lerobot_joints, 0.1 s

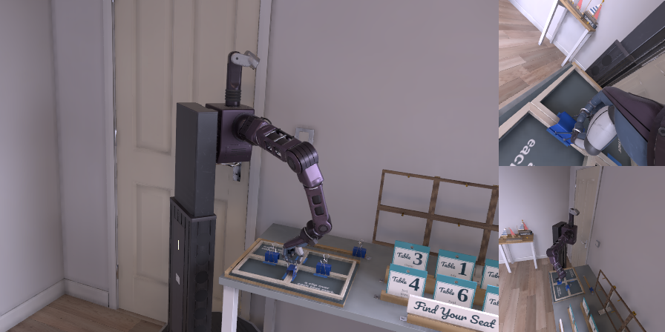R joints 58 90 -124 94 -58 52 26, 117 -416 64, 1 0 -100, -65 76 0, 0, tips 15 27 90, 17 37 89, 6 37 58, -8 34 51, -18 33 47. Torso joints 761. Base. Camera -768 -1685 838, 46 85 -26, 89 -46 6
{"j1.pos": 57.5, "j2.pos": 89.5, "j3.pos": -123.9, "j4.pos": 93.9, "j5.pos": -58.3, "j6.pos": 52.2, "j7.pos": 26.3, "grip.pos": 0, "thumb_x.pos": 15.0, "thumb_y.pos": 27.2, "thumb_z.pos": 90.0, "index_x.pos": 17.0, "index_y.pos": 37.3, "index_z.pos": 89.2, "middle_x.pos": 5.7, "middle_y.pos": 36.8, "middle_z.pos": 57.7, "ring_x.pos": -8.4, "ring_y.pos": 34.2, "ring_z.pos": 51.2, "little_x.pos": -18.3, "little_y.pos": 33.3, "little_z.pos": 46.5, "t1.pos": 760.8, "forward.pos": 0.0, "left.pos": 0.0, "turn_left.pos": 0.0}

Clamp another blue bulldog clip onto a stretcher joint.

{"j1.pos": 57.3, "j2.pos": 89.6, "j3.pos": -124.0, "j4.pos": 94.7, "j5.pos": -59.6, "j6.pos": 50.7, "j7.pos": 27.7, "grip.pos": 0, "thumb_x.pos": 17.1, "thumb_y.pos": 46.6, "thumb_z.pos": 79.5, "index_x.pos": 21.0, "index_y.pos": 23.0, "index_z.pos": 75.8, "middle_x.pos": 5.7, "middle_y.pos": 36.8, "middle_z.pos": 55.6, "ring_x.pos": -8.4, "ring_y.pos": 34.7, "ring_z.pos": 49.7, "little_x.pos": -17.3, "little_y.pos": 34.4, "little_z.pos": 45.0, "t1.pos": 760.8, "forward.pos": 0.1, "left.pos": 0.0, "turn_left.pos": 0.0}
